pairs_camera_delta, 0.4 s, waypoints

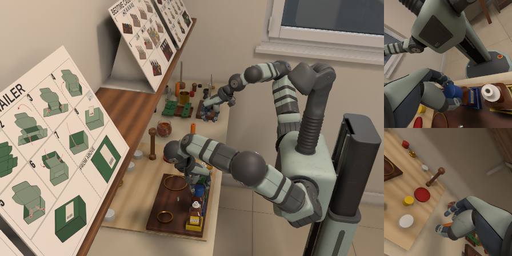R 71 -37 1647, -6 86 50, -96 -18 20, 15, tips 13 20 104, 13 58 105, 5 37 62, -8 34 55. L 24 207 1345, -7 85 52, -84 23 -49, 29, tips 14 -17 105, 20 -59 106, 5 -59 105, -9 -36 47. Base. Camera 977, 6 -86 -51

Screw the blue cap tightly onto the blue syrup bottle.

R: position x=+0 y=+0 z=+0 grip=+1 thumb thumb_x=+0 thumb_y=+0 thumb_z=+0 index index_x=+0 index_y=+0 index_z=+0 middle middle_x=+0 middle_y=+0 middle_z=+0 ring ring_x=+0 ring_y=+0 ring_z=+0 | L: position x=+0 y=+0 z=+0 rotation rx=+0.5 ry=-8.8 rz=-5.3 grip=+9 thumb thumb_x=+0 thumb_y=+5 thumb_z=+0 index index_x=+0 index_y=-7 index_z=+0 middle middle_x=+0 middle_y=-6 middle_z=+0 ring ring_x=+0 ring_y=+0 ring_z=+0 | base forward=+0 left=+0 turn_left=+0.0
